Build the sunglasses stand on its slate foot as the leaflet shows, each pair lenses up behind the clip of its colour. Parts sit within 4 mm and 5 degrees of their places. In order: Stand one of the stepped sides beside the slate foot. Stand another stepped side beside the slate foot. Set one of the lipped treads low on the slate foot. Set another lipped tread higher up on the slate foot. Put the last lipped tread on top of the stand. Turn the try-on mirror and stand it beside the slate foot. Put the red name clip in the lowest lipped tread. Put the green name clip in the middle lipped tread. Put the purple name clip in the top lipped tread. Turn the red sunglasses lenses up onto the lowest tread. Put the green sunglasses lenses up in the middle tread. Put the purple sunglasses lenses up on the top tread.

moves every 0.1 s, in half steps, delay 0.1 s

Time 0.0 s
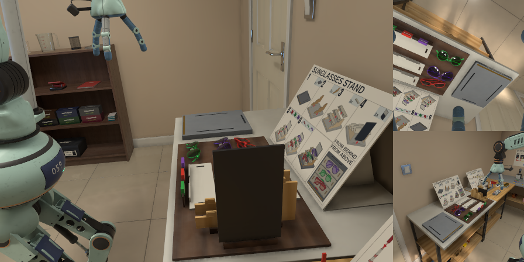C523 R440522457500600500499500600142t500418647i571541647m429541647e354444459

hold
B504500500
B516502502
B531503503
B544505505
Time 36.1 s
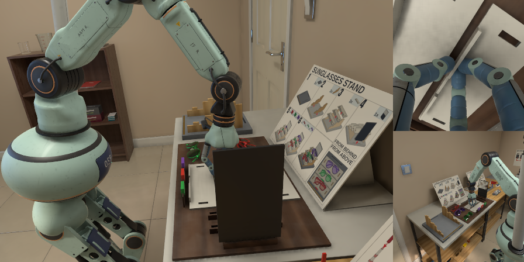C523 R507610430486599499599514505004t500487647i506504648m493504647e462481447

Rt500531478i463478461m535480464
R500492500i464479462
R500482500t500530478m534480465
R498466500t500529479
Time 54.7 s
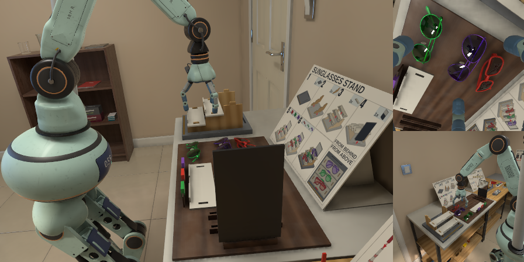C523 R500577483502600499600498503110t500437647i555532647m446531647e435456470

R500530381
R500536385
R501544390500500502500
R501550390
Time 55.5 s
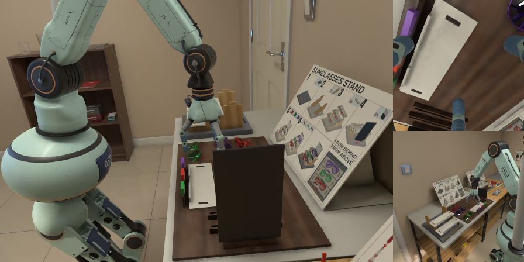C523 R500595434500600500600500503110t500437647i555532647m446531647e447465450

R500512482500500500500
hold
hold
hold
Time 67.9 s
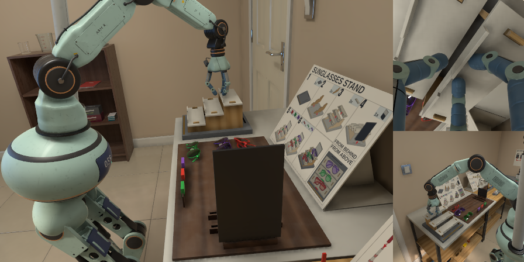C523 R518582544502600495600498506029t500478646i520511646m481511646e453480501

R499446490500502500500i499500500
R498434478500506498500i497499499
R499446450500514496500
R500462420500520496500
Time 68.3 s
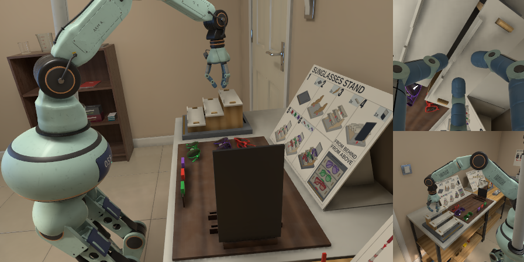C523 R518570540503600495600497502030t500478646i521512647m481511646e449473496

R501470398503526494500
R500474385503530494500
R498476381503530494500i499500500
R498474381503530492500
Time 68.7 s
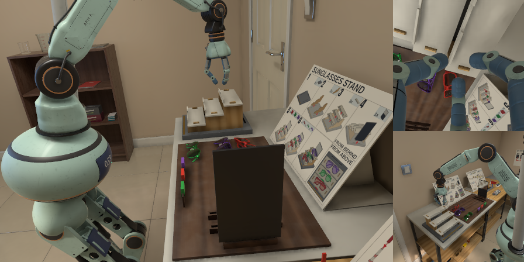C523 R518565521506600496599493485029t500478646i520511646m481511646e444465486

R498474381503530492500
R498476381503530494500
R498476381503528494500
R500476381503528494500
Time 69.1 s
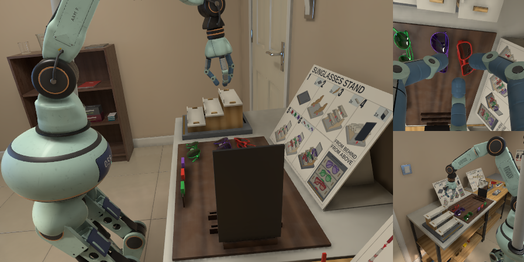C523 R518559495511599498592489463029t500478646i519511646m481511646e437457474

R500476381503530494500
R500476383503530492500
R500474381503530492500
R498476383505528494500
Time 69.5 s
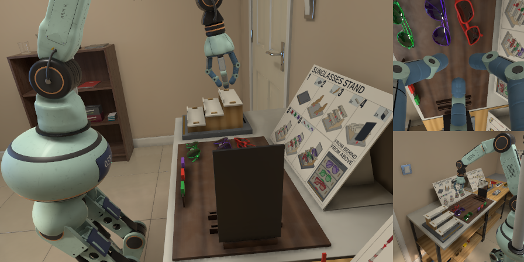C523 R518553466516599498580486442029t500478646i519511646m481511646e429453464

R500476383505528494500
R500476381505530492500
R500476383505530492500
R500476383507528495500
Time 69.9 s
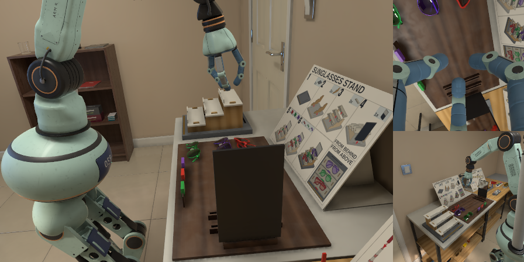C523 R518549444520598499567486427029t500478646i519511646m481511646e427452459

R500476381507528495500
R500476381507530493500
R499480379507530493500
R498484381507528495500
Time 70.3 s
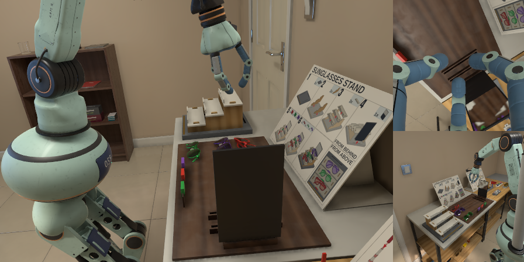C523 R518543415525597500546488412029t500478646i519511646m481511646e429454450

R500494381507528495500
R501502379507530493500
R500514381509530493500
R500522383509528493500
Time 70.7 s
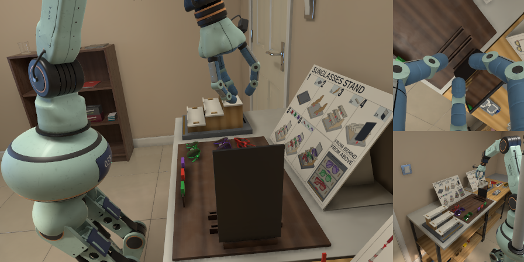C523 R518541392529596501528492404029t500478646i519511646m481511646e432457441

R499530391509526495500
R500532403507524495500
R499526430504516496500
R500516458502510496500
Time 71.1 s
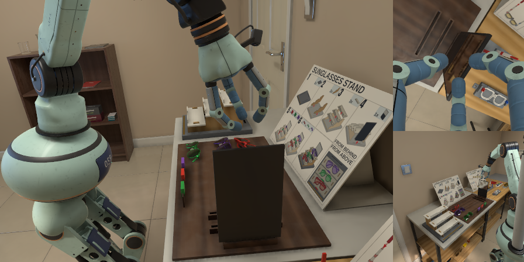C523 R518548366533594502507499400029t500478646i519511646m481511646e438468424

R500508482
hold
hold
hold
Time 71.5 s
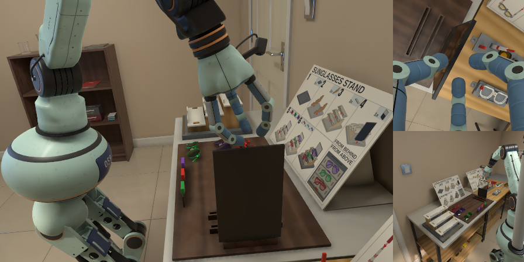C523 R518549363534594501504500400029t500478646i519511646m481511646e438469423

R500512500
R500526500
R500534498
R500536498
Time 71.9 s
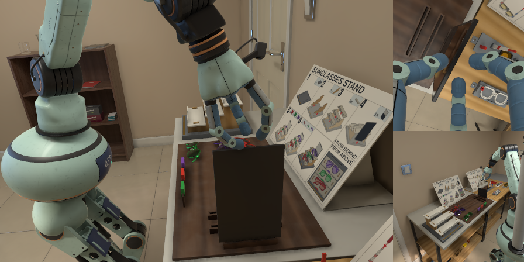C523 R518553363534594501504500400029t500478646i519511646m481511646e439470422

R500532500
R500526502
R500514500
hold
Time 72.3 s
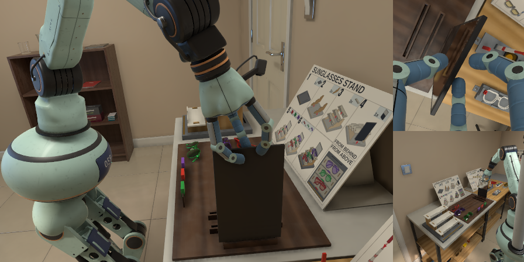C523 R518559363534594501504500400029t500478646i519511646m481511646e440471421

hold
hold
Rt500504500i496498500m504498500
hold
Rt500504500i496498500m504498500
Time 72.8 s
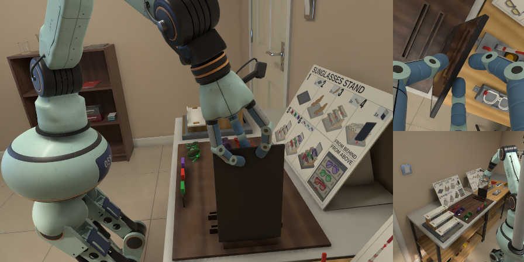C523 R518559362534594501504500400023t500481646i517510646m483510646e440471421

Rt500504500i496497500m504498500
Rt500504500i496497500m504498500
Rt500504500m504497500
Rt500504500i496498500m504497500
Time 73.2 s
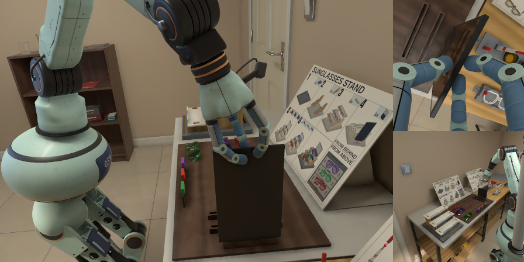C523 R518559362534594501504500400014t500485646i513507646m487508647e440471421

Rt500504500i496498500m504497500
Rt500500501i496498500m504497500
Rt500499500i500499500m505497500
Rm505497500
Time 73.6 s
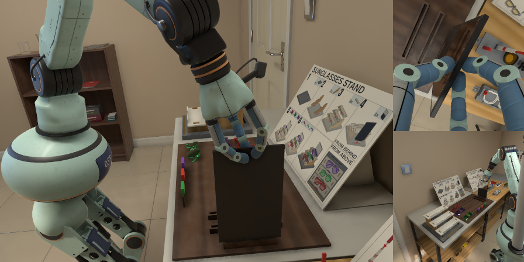C523 R518559362534594501504500400009t500486647i510506647m491506647e440471421

Rm506496499
Rt500514494i485491491m515491490
Rt500525486i471484478m527484476
Rt500532478i464480466m533479463
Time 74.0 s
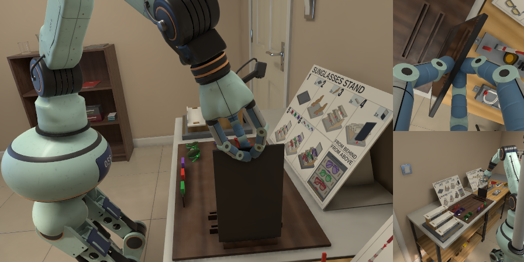C523 R518560362534594501504500400002t500488646i507504645m496504646e440471421

hold
R500492500t500530479
R500478500m532480465
R500460502
R500440502500498500500
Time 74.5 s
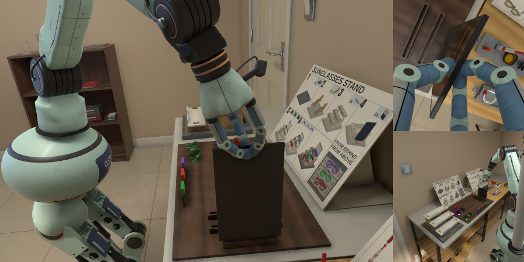C523 R518557363534594501505500400000t500489646i506504645m496504646e439470422

R503434514500496502500
R506440535498490502500
R509456563498484504500
R515472592495478506500
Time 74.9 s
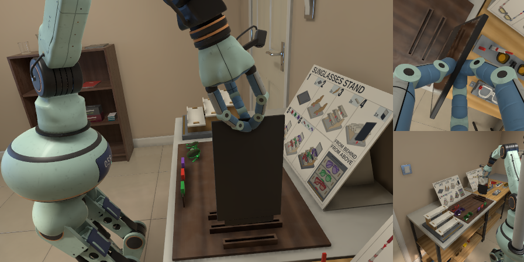C523 R519545366534594502508499400000t500489646i506504645m496504646e438467425

R517484606495472506500
R518494615495470506500
R518498615495470506500
R520498615495470506500
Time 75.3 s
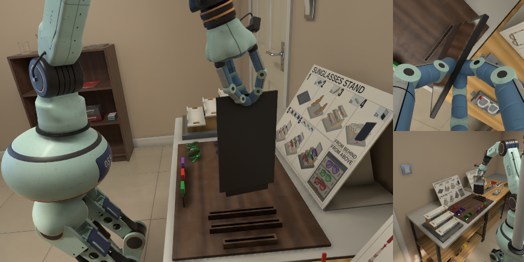C523 R523541391529596504530495405000t500489646i506504645m496504646e436460439

R518498613498470504500
R518500613498470504500
R518500613497470506500
R519498611498472504500
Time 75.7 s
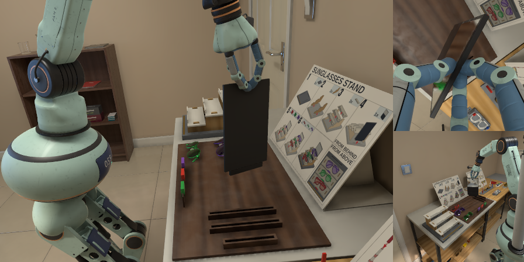C523 R526541413525597507548493413000t500489646i506504645m496504646e435458447

R518498613500470504500
R518498615500470504500
R518498615500470504500
R518498613500470502500
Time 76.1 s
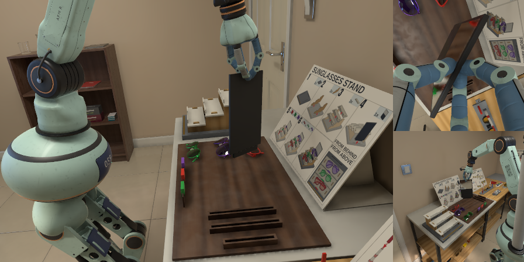C523 R530541441520598510568494427000t500489646i506504645m496504646e437457456

R518500613500470502500
R519500611500470502500
R518500613500470502500
R518498613500470502500
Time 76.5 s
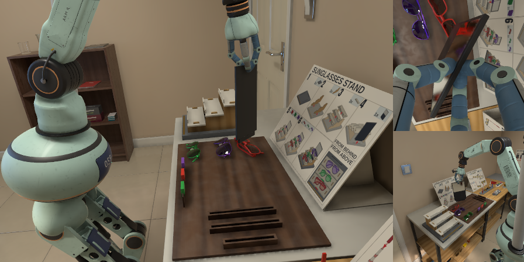C523 R534542465515598513583494444000t500489646i506504645m496504646e441459463

R520498615502470502500
R520500613502470502500
R520500613502468502500
R519500611502470500500
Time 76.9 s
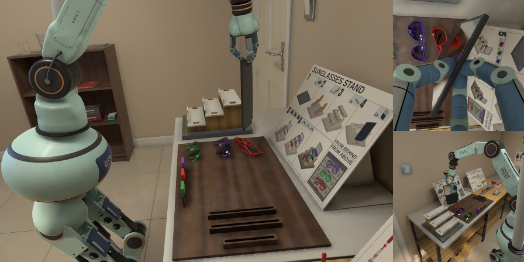C523 R538541487511598515592496462000t500489646i506504645m496504646e446463469

R518502615502470500500
R518504615502470500500
R519512611504470500500
R519524609504472500500
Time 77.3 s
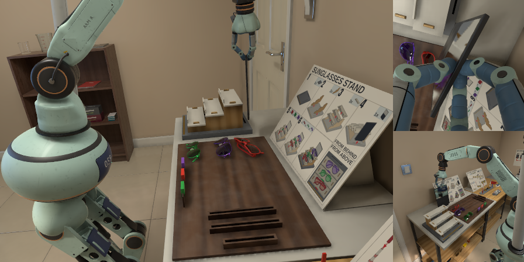C523 R541542512506598518599497484000t500489646i506504645m496504646e454471478

R512534600504476500500
R502536593502482498500
R494530576502488498500
R491520551
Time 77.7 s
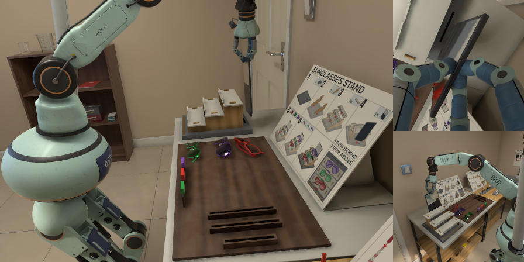C523 R543550536502598520600497503000t500489646i506504645m496504646e462485491

R491510527
hold
hold
hold
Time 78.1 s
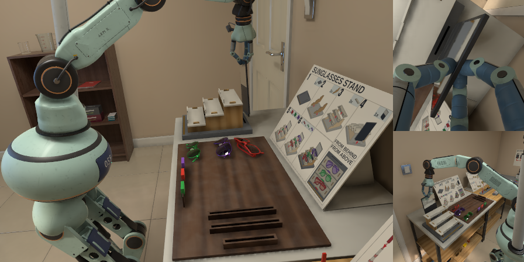C523 R542552542502598521600497504000t500489646i506504645m496504646e461486493

hold
hold
hold
hold
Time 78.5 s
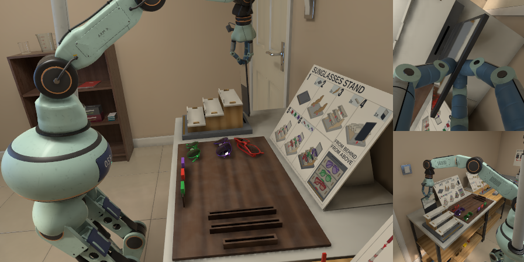C523 R542552542502598521600497504000t500489646i506504645m496504646e461486493

hold
hold
R494502499
R488506499
R484504496500502500500
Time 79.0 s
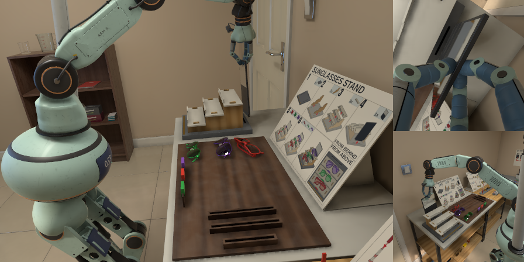C523 R541552542502598521600497504000t500489646i506504645m496504646e461485492

R486504497
R490506499
R492508499
R496508500
